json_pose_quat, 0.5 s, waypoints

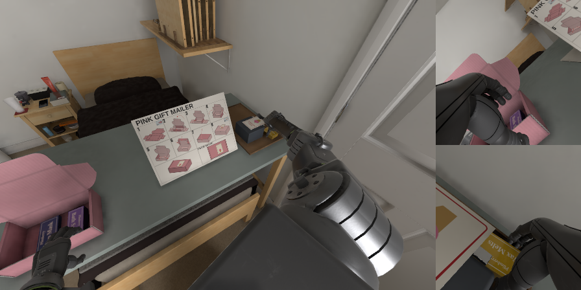R 423 -747 823, 20 -5 -98, -9 -100 4, 52, tips 13 6 105, 18 70 105, 4 71 105, -11 72 102, -23 68 91. L 442 148 947, 45 -12 -88, -85 23 -47, 55, tips 13 -6 105, 18 -73 105, 4 -73 105, -10 -74 102, -23 -75 92. Base. Head -42 46. Camera 112 -56 1445, 51 -46 -72, -67 -74 0
{"right": {"position": [0.423, -0.747, 0.823], "rotation": [0.023, 0.994, -0.041, 0.101], "gripper": 0.052, "thumb": [0.013, 0.006, 0.105], "index": [0.018, 0.070, 0.105], "middle": [0.004, 0.071, 0.105], "ring": [-0.011, 0.072, 0.102], "little": [-0.023, 0.068, 0.091]}, "left": {"position": [0.442, 0.148, 0.947], "rotation": [0.148, -0.589, 0.772, -0.190], "gripper": 0.055, "thumb": [0.013, -0.006, 0.105], "index": [0.018, -0.073, 0.105], "middle": [0.004, -0.073, 0.105], "ring": [-0.010, -0.074, 0.102], "little": [-0.023, -0.075, 0.092]}, "base": [0.000, 0.000, 0.000], "head": [-0.733, 0.804]}

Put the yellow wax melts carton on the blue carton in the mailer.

{"right": {"gripper": 0.047, "thumb": [0.013, 0.008, 0.105], "index": [0.018, 0.067, 0.105], "middle": [0.004, 0.064, 0.105], "ring": [-0.011, 0.062, 0.102], "little": [-0.023, 0.060, 0.091]}, "left": {"thumb": [0.012, -0.005, 0.105], "little": [-0.023, -0.076, 0.092]}, "head": [-0.735, 0.804]}
